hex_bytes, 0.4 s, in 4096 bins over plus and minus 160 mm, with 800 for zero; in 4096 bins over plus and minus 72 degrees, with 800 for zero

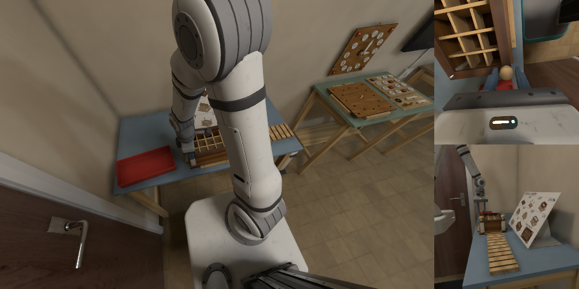R -121 621 376, 0 100 0, 20 0 -98, 36. Base. Camera 738, 0 83 56, 100 0 0

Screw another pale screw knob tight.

8027FC7FF7FD8012C3AB6800800800
